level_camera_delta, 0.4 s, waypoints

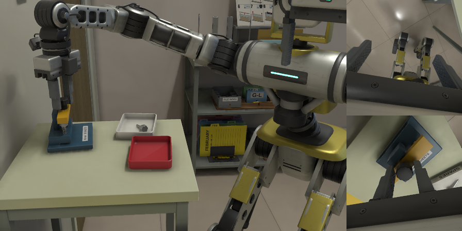R -271 312 843, 0 100 0, 41 0 91, 34. L 251 155 608, 0 100 0, -77 0 64, 110. Base. Camera 418, 0 38 92, 100 0 0

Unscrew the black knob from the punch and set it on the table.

R500500500500600500500 L500500500 B500500500
